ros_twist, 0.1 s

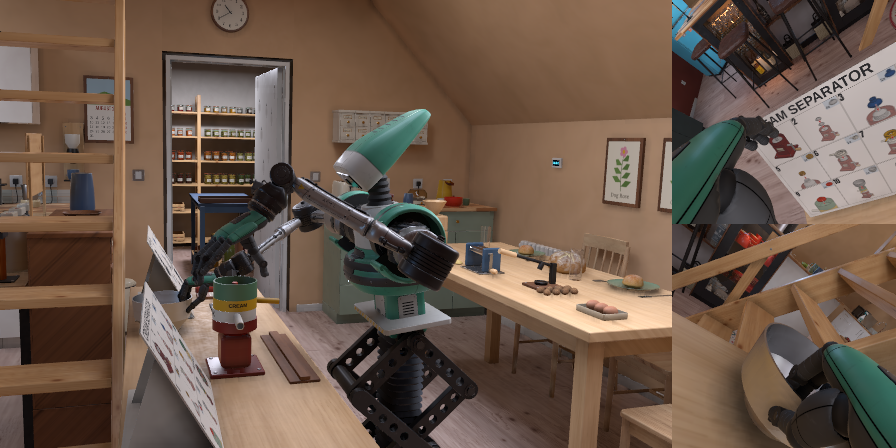R 549 -342 79, 37 -7 -93, 91 -16 38, 0, tips 17 41 123, 21 55 126, 5 49 124, -12 47 121, -28 50 108. L 491 392 330, 0 0 -100, -98 -20 0, 96, tips 15 23 117, 21 -116 118, 4 -117 119, -13 -117 115, -29 -114 95. Base. Camera 627 1655 598, -26 -96 -12, -96 26 2

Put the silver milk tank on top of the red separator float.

right_twist: {linear: {x: -0.013, y: 0.001, z: 0.140}, angular: {x: 0.00, y: 0.02, z: 0.10}}
right_gripper: {position: 0.000}
right_thumb: {thumb_x: 0.000, thumb_y: 0.000, thumb_z: 0.000}
right_index: {index_x: 0.000, index_y: 0.000, index_z: 0.000}
right_middle: {middle_x: 0.000, middle_y: 0.000, middle_z: 0.000}
right_ring: {ring_x: 0.000, ring_y: 0.000, ring_z: 0.000}
right_little: {little_x: 0.000, little_y: 0.000, little_z: 0.000}
left_twist: {linear: {x: 0.000, y: 0.000, z: 0.000}, angular: {x: 0.00, y: 0.00, z: 0.00}}
left_gripper: {position: 0.096}
left_thumb: {thumb_x: 0.000, thumb_y: 0.000, thumb_z: 0.000}
left_index: {index_x: 0.000, index_y: 0.000, index_z: 0.000}
left_middle: {middle_x: 0.000, middle_y: 0.000, middle_z: 0.000}
left_ring: {ring_x: 0.000, ring_y: 0.000, ring_z: 0.000}
left_little: {little_x: 0.000, little_y: 0.000, little_z: 0.000}
cmd_vel: {linear: {x: 0.000, y: 0.000}, angular: {z: 0.00}}
